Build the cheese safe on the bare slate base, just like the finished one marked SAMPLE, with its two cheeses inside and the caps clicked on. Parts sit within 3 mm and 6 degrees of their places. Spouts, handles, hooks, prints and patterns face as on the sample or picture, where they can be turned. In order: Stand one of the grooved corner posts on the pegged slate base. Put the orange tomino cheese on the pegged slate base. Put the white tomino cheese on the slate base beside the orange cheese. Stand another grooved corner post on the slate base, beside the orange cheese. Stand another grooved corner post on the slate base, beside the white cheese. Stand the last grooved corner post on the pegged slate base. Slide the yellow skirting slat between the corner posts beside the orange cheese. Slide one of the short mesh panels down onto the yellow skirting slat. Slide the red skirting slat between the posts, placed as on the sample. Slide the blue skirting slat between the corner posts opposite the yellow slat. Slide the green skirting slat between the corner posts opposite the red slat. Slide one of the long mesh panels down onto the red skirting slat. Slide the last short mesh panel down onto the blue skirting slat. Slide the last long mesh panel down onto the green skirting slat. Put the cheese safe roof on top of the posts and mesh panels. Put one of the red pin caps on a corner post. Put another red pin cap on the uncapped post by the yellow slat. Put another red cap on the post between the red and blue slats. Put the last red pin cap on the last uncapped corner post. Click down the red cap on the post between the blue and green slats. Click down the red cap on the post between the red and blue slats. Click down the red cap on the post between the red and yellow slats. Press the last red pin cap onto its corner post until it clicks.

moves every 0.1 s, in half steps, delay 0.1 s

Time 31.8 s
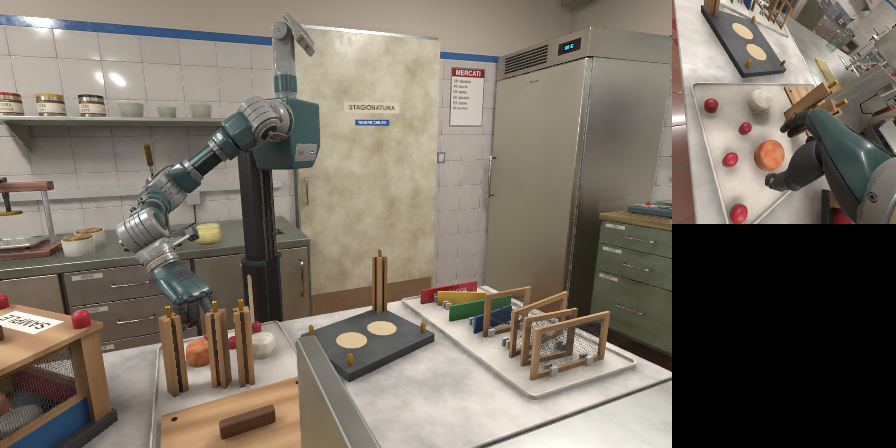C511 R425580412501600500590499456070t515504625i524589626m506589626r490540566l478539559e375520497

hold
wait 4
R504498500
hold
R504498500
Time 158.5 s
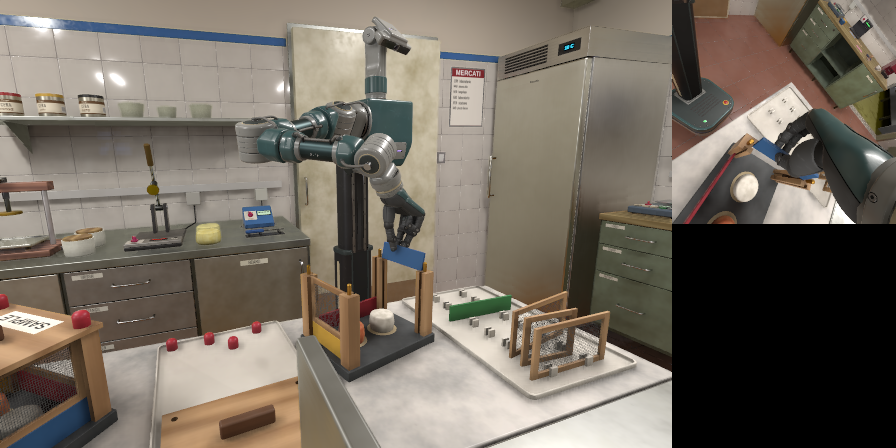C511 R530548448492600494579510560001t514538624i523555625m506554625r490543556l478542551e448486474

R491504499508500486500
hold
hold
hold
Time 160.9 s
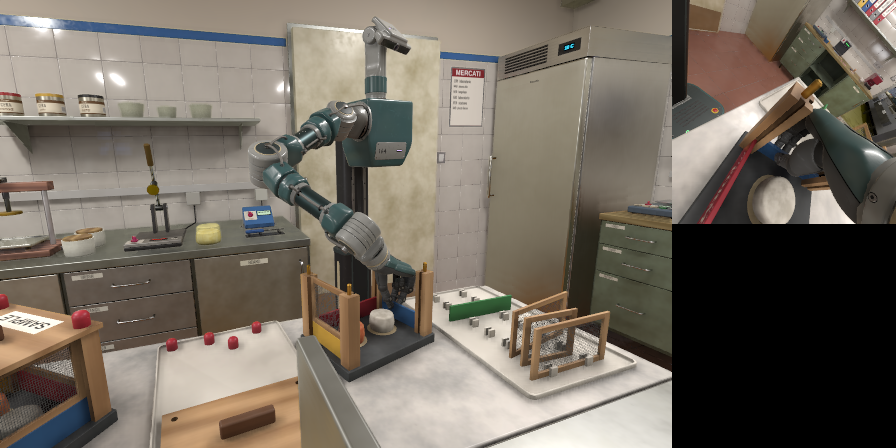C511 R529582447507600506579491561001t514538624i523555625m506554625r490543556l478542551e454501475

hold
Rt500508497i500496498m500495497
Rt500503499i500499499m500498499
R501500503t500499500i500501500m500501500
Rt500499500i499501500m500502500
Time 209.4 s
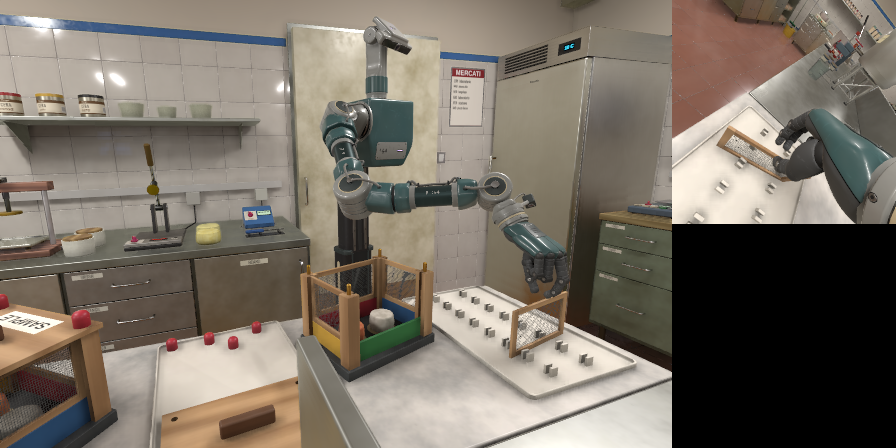C511 R600565420503600494550493413016t515531624i524563626m506562625r491540566l479539559e507521474

R499518502501500498500
R499524502
R501522503
R500518504
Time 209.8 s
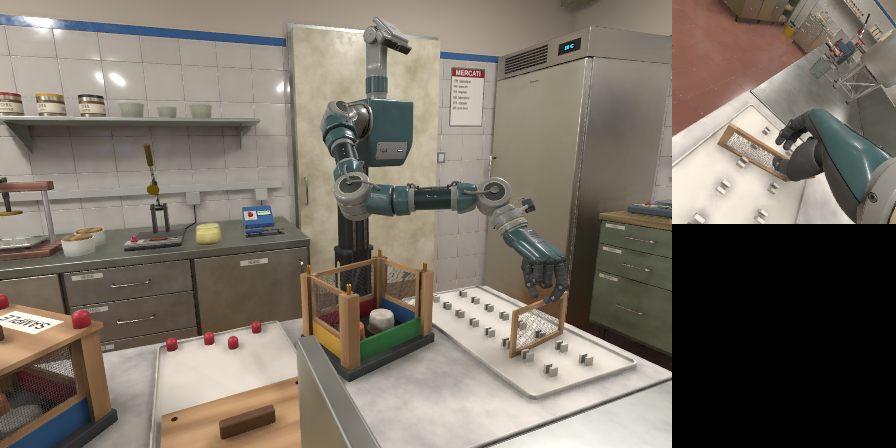C511 R600568420504600495549494413016t515531624i524563626m506562625r491540566l479539559e507522475

R500514504
hold
hold
Rt500503500i500496500m500497500
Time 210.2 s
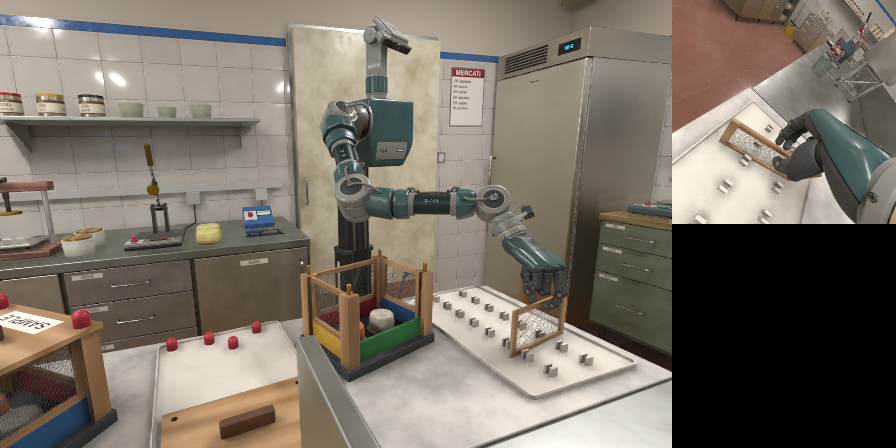C511 R600571420504600495549494413016t515531624i524563626m506562625r491540566l479539559e508523476

Rt500505500i500494500m500495500
Rt500505500i500493499m500495500
Rt500505500i500493499m500495500
Rt500505500i500494500m500495500
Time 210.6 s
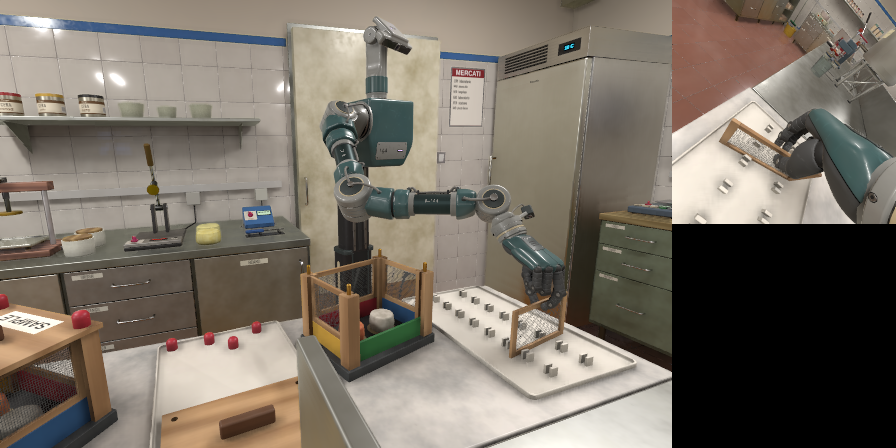C511 R600571420504600495549494413008t515535624i524557626m506558625r491540566l479539559e508523476

Rt500503500i500497500m500495500
Rt500502499m500499499
Rt501506498i499497499m500499499r500500499l500500499
R501498503i499498499r500500497l500500498
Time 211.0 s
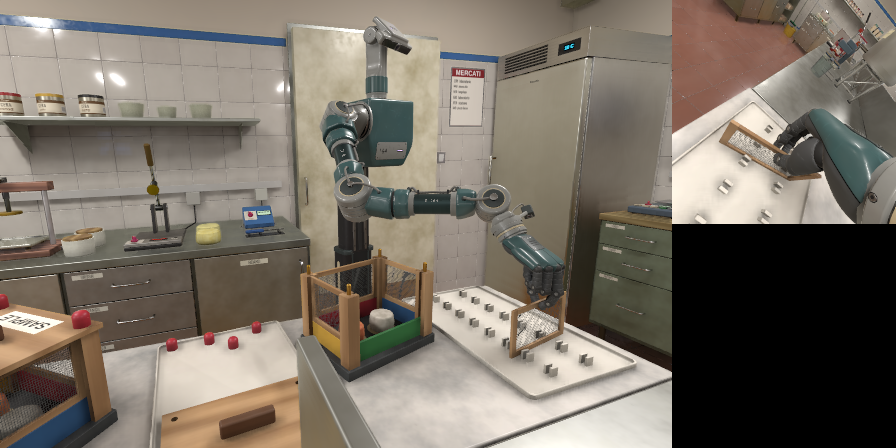C511 R600571420504600495549494413003t515536625i524554626m506554626r491540566l479539559e508523475

R501486503t501507498i499497499m500498499l500500497
R501470503m500497499r500500497
R501456503
R501452503i499496499r499501498l500501498
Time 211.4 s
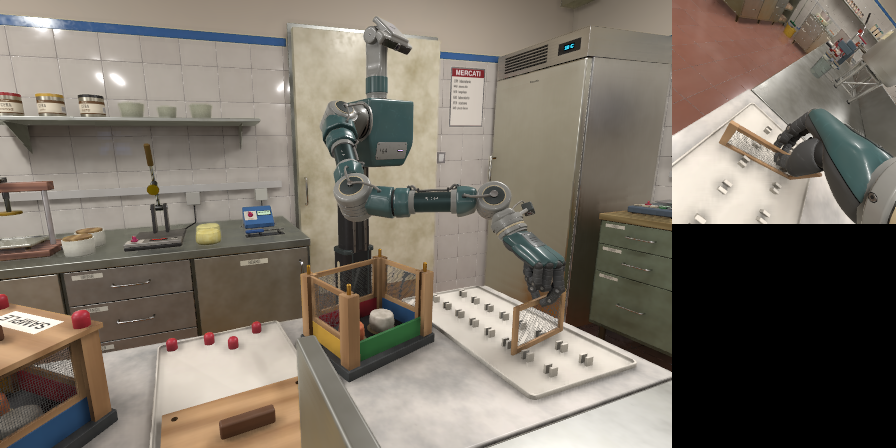C511 R600568420504600495550494413003t515537625i524554626m507555625r491540563l479539557e507523475

R501460503
R501474503
R499488502
R501494503
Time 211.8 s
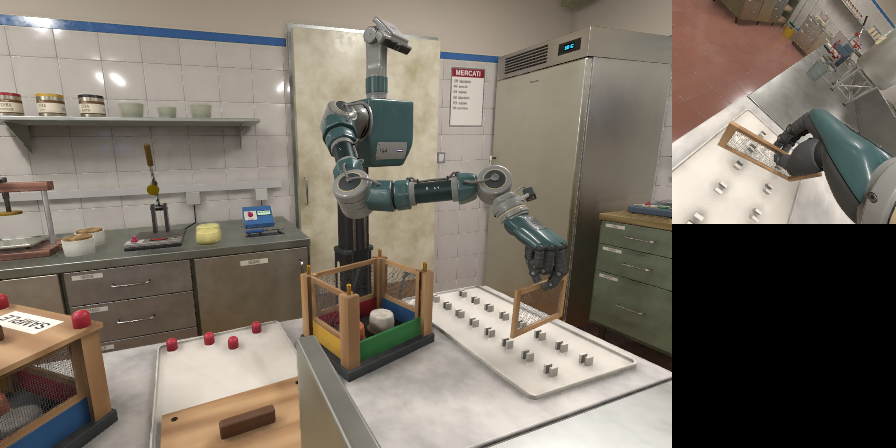C511 R600560420504600495549494413002t515537625i524554626m507555626r490541561l478540555e507520473

hold
hold
R496484502
R490468501
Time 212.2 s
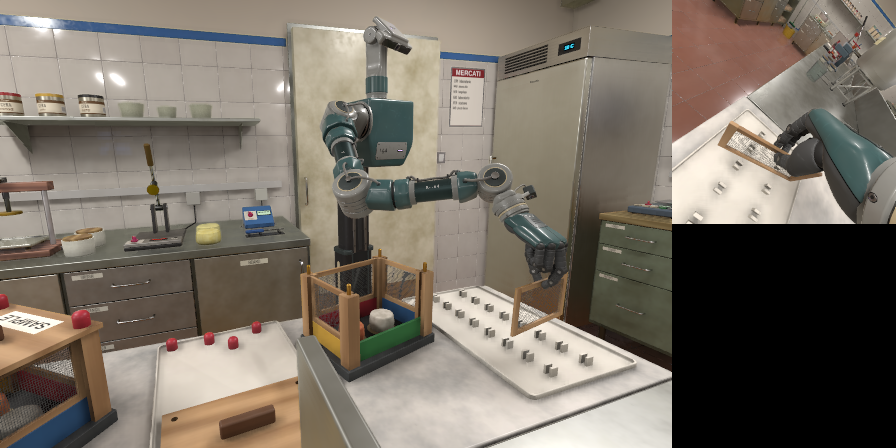C511 R600560420504600495549494413002t515537625i524554626m507555626r490541561l478540555e507520473

R473452498503500502500e478478482
R454446495507498504500
R435440488509498505500
R421440487512498507500
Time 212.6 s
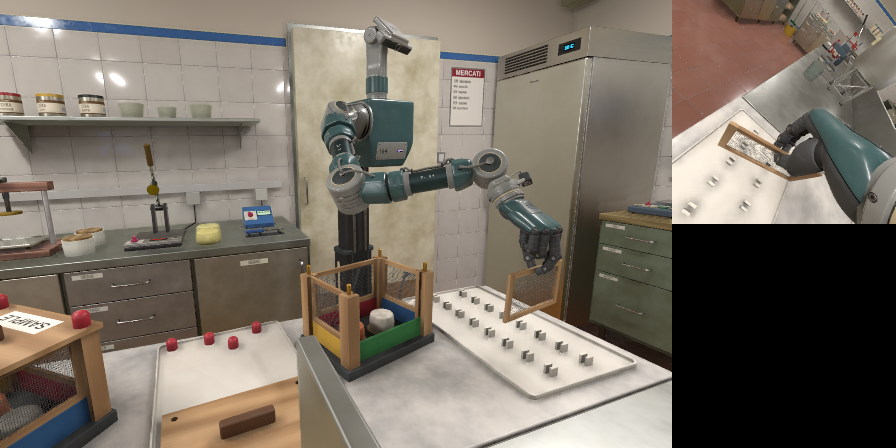C511 R594551419503600497550496414002t515537625i524554626m507555626r490541561l478540555e502516470

R415444486514498508500
R413448485513498506500
R413452485513498506500
R411454486514498508500
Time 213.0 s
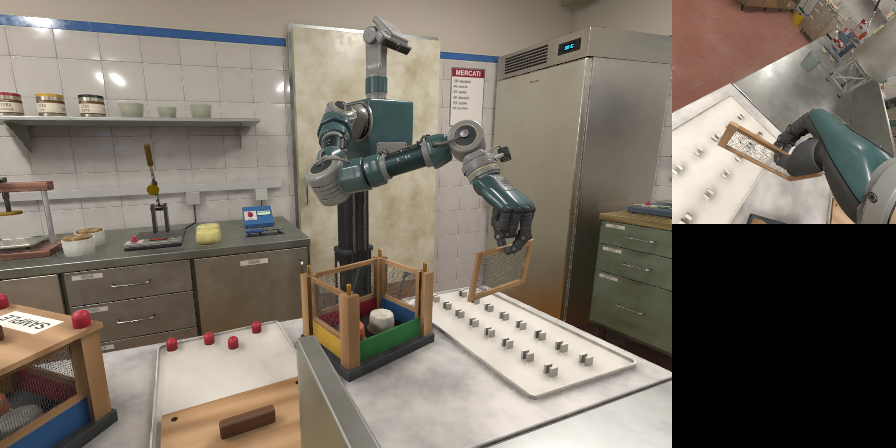C511 R576539415498600506551506414002t515537625i524554626m507555626r490541561l478540555e490510467

R411456486514496508500
R408458486512496507500
R406460485512498507500e448462497
R406462485511498509500
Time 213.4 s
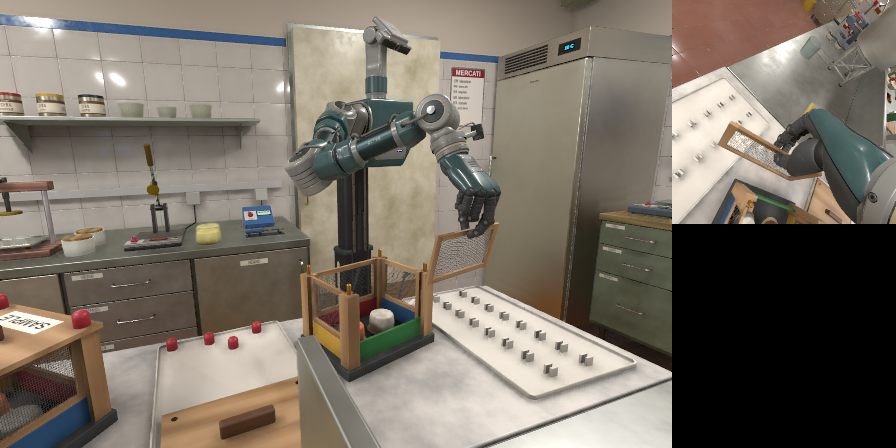C511 R556530412493599515553517417002t515537625i524554626m507555626r490541561l478540555e479504466

R407468484511498509500
R411476486512498507500
R423490488509498505500
R440504492505500503500
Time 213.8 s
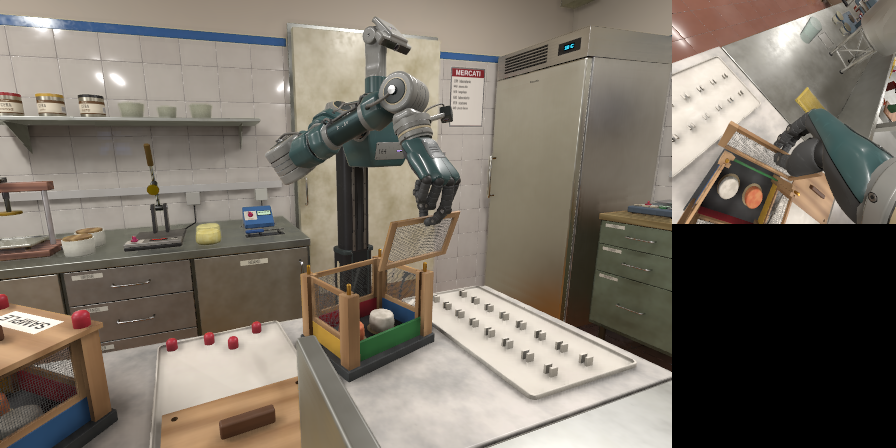C511 R535524408487596523553527419002t515537625i524554626m507555626r490541561l478540555e468497466

R464524497503500502500
R483536501
R496536502
R501524503
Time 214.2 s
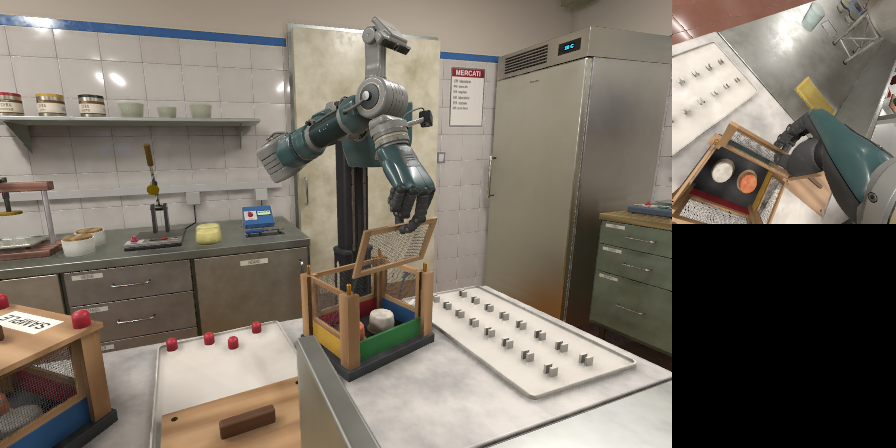C511 R526528406485595526553530421002t515537625i524554626m507555626r490541561l478540555e463497468

R502512504t500505499
hold
hold
R500498504
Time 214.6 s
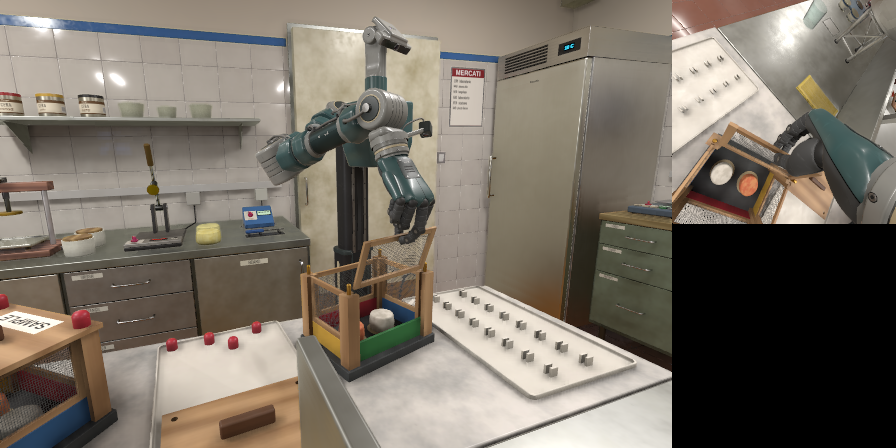C511 R526532406485595526553530421003t515537625i524554626m507555626r490541561l478540555e463498469

hold
hold
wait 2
R502500504502502504500
R503504502506502509500
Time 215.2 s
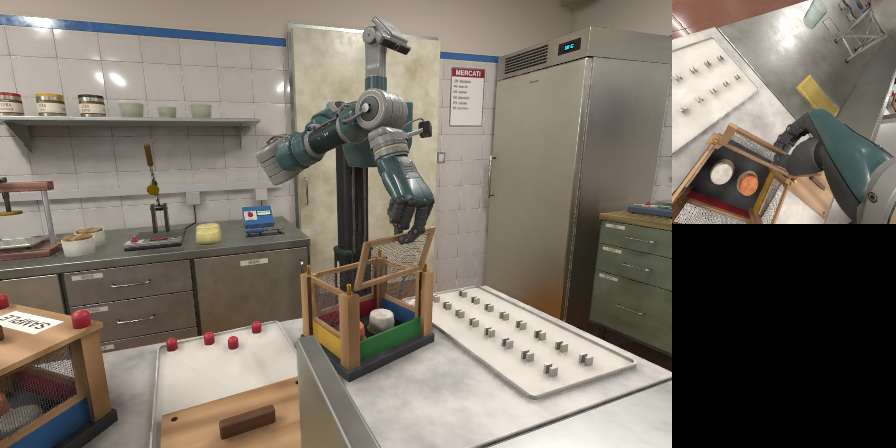C511 R526532406485595526553530420003t515537625i524554626m507555626r490541561l478540555e463498469

R504504500508502507500
R503502502506502506500
hold
hold
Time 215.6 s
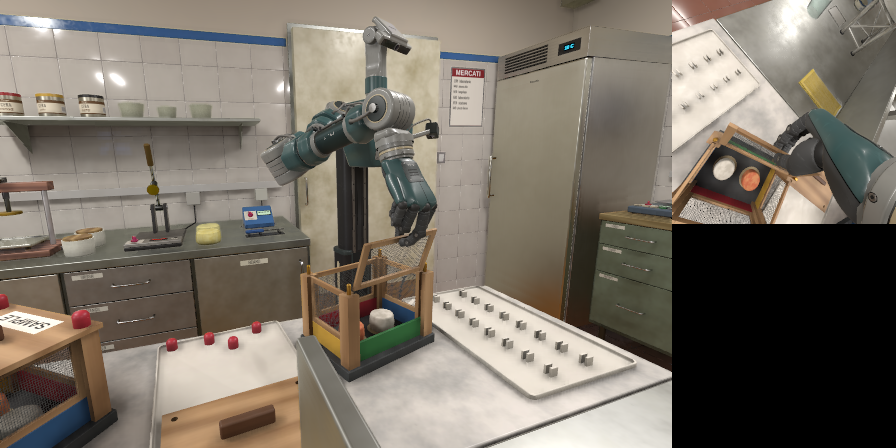C511 R527533406481593531550536421003t515537625i524554626m507555626r490541561l478540555e467498467

hold
R501500503
R502504504501500503500
R503506502
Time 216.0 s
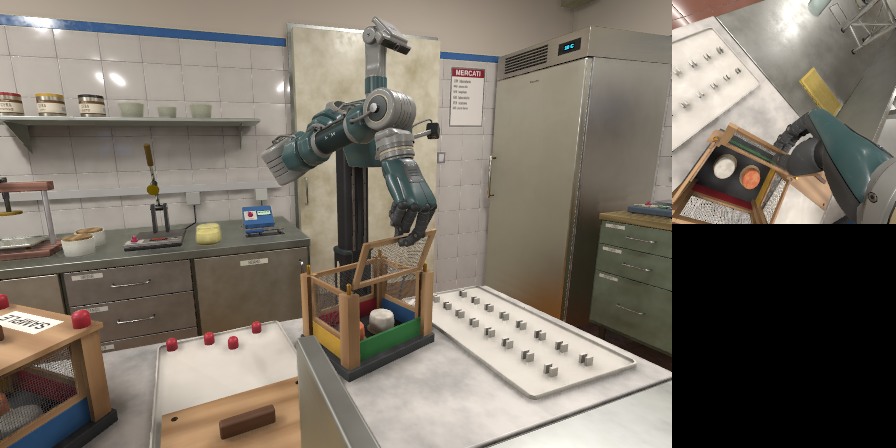C511 R526533406481593531549536421003t515537625i524554626m507555626r490541561l478540555e467498467

R502504501500500500500
R503504499t502506498i500497499
R502502501497500498500
R495500511486500492500
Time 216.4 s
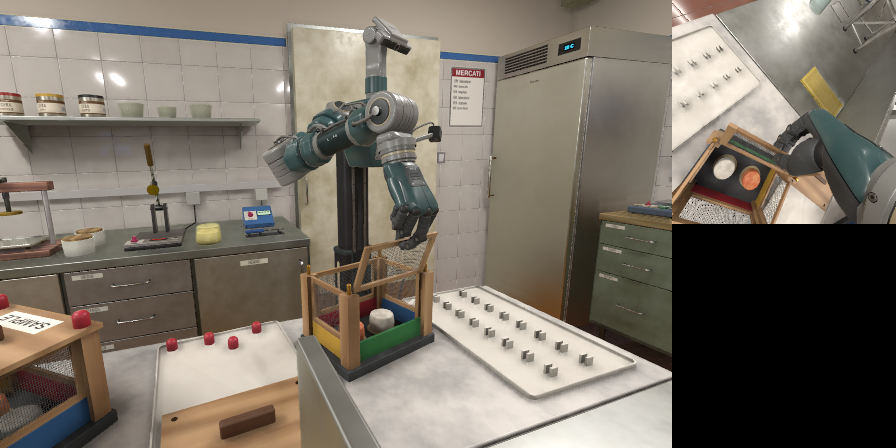C511 R527534406480593531549537421003t515537625i524554626m507555626r490541561l478540555e468499467

R484496523475500483500
R478494533470500480500
R479496534472500481500
R490498524482500487500
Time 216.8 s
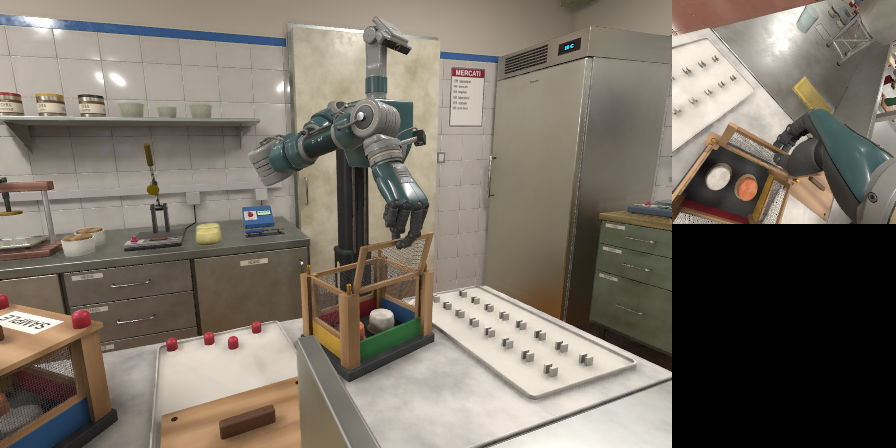C511 R524534409490598517552520417002t515537625i524553626m507555626r490541561l478540555e455499474

hold
hold
hold
R496502507497500498500t501508498m499497498
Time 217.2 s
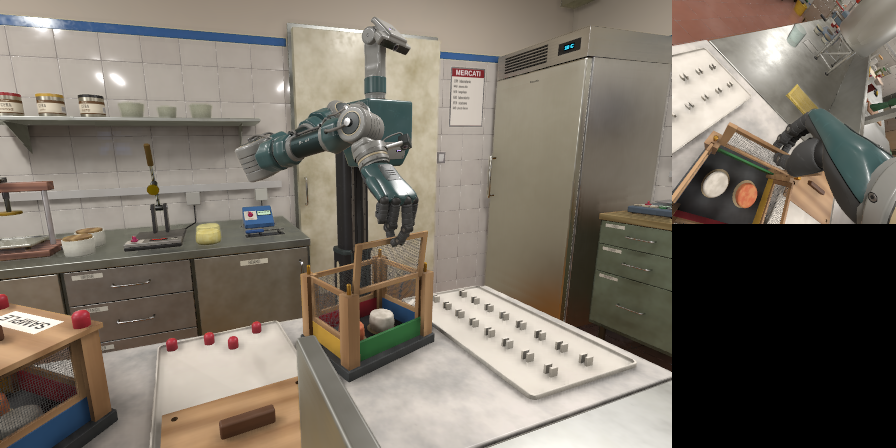C511 R523534411495599509553510416002t515537625i524553626m507555626r490541561l478540555e448497478

R492506514491500495500t501512497i498495498m499495498r500501498l501500499
R492508516489500491500t501513496i498494497m499494497r500501497l500501498
R493510515491500492500t502513496
R498518511493500496500i499493497r500501497l500501498
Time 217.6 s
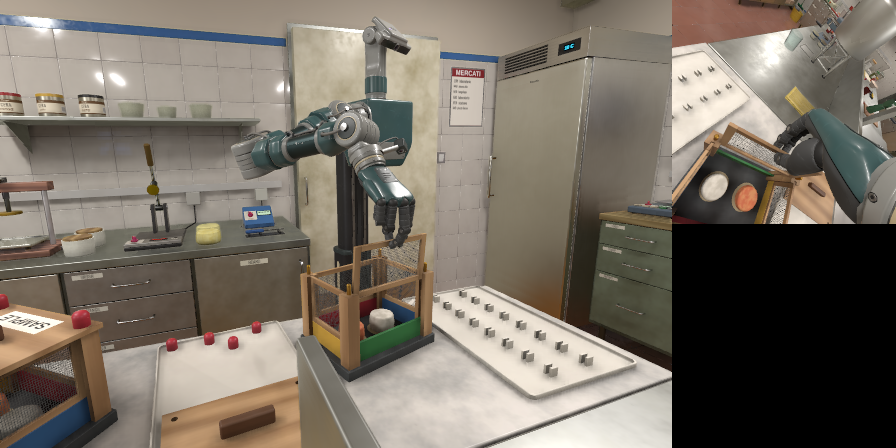C511 R522536412499600504553504415002t515538625i524554626m506555625r490541560l479541554e444495481

R501528505l500501498
R501540503
R501548503
R501550503
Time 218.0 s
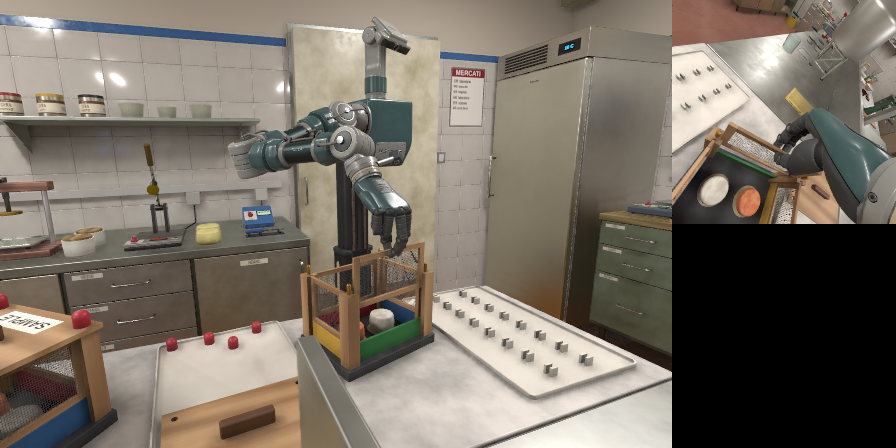C511 R522542413501600501553501415001t515538625i524553625m506554625r490542557l478542551e442496483

R500550504
R500546504
R501540503
R501528503
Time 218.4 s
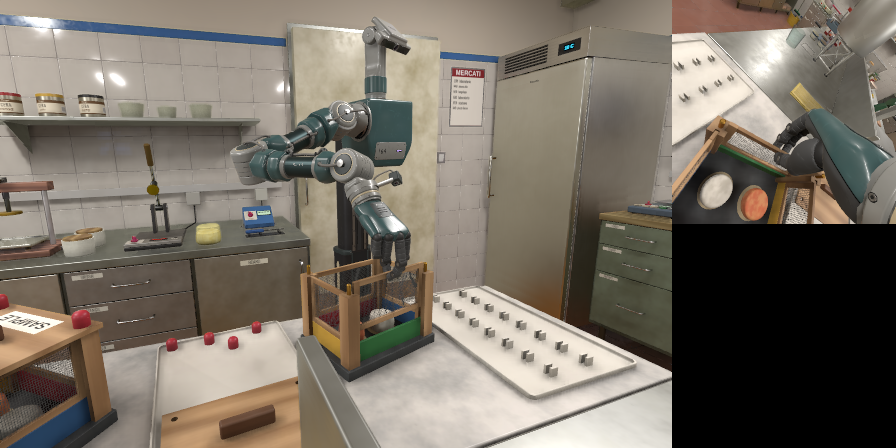C511 R522551413501600501553501415001t515538625i524553625m506554625r490542557l478542551e443500484

R501516503
R502508504
hold
hold
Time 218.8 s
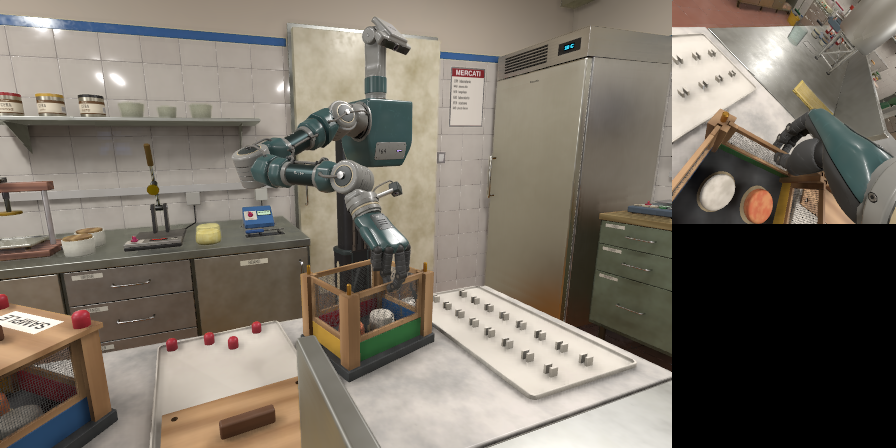C511 R522557413501600501553501415001t515538625i524553625m506554625r490542557l478542551e443502485

hold
Rt501506498i499497499m500497499
R501500503t500501500i500499500m500499500
Rt500499500i500501500m500501500
Rt500499500i500502500m500502500
Rt500498500i500503500m500503500
Rt500498500i500503500m500503500
Rt500495500i500506500m500505500r500500502l501498502
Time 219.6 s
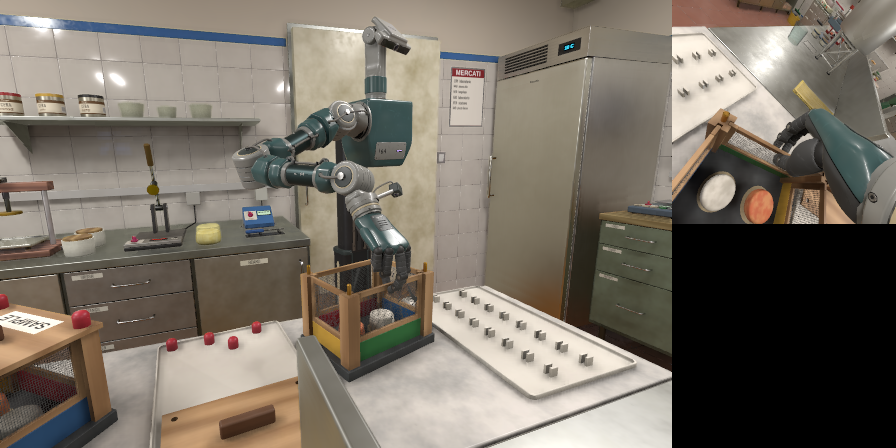C511 R522558413501600501553501415007t515535625i525556626m506557625r490542557l478542551e443502485

Rt500497500r500497504l500499503
Rt500498499i499504500r500498506l501498505
R500496504t500500499r500500504l500499503
R501486503r500499503
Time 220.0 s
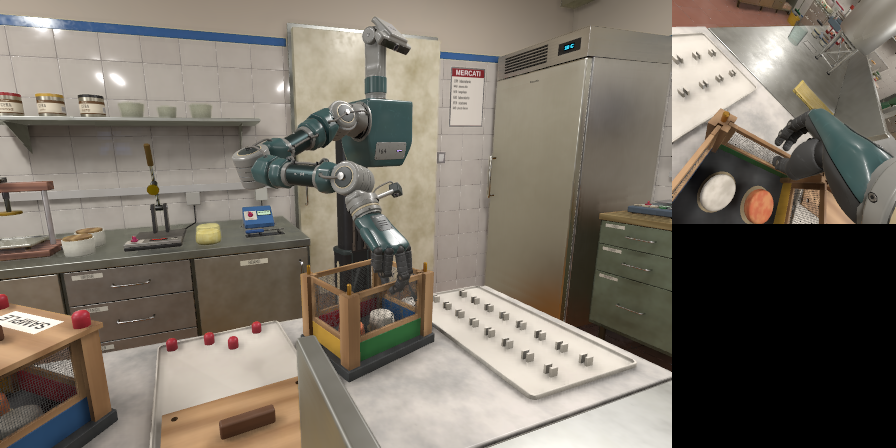C511 R522558413501600501553501415015t515532625i524561626m506561625r490540562l478540555e443502485

R501472503r500500502l500500502
R501454503r500500502
R501442503r500500502
R501440503r500500502l500500502
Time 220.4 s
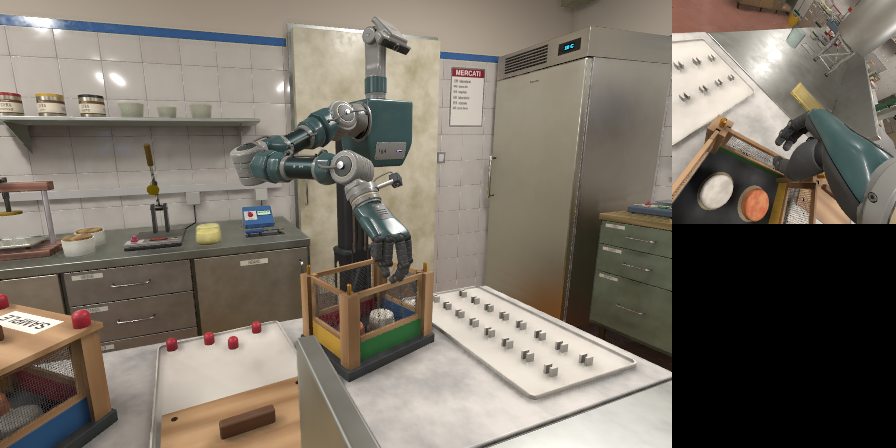C511 R522552413501600501553501415015t515532624i524562626m506561625r490540564l478540557e443500484

R502448504e495476492
R501460503
R501474503l501499501
hold
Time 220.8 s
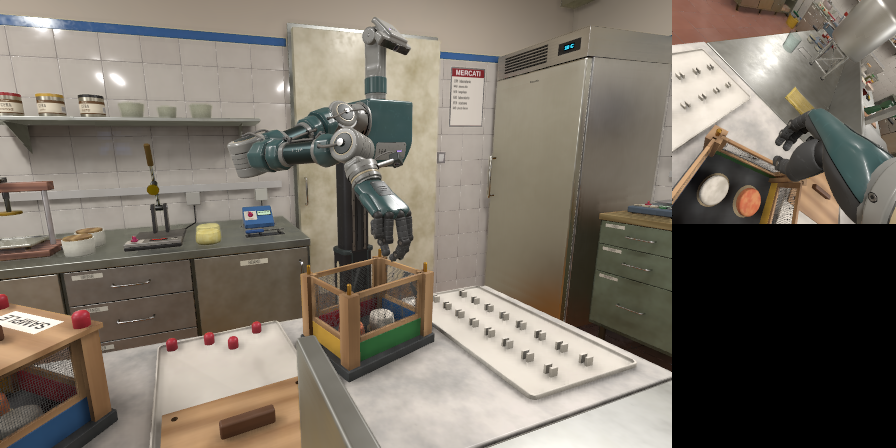C511 R522541413501600501553501415015t515532624i524562626m506561625r490540566l478540559e442495483

R501496503
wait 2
B500498499
B500494496
B500487492
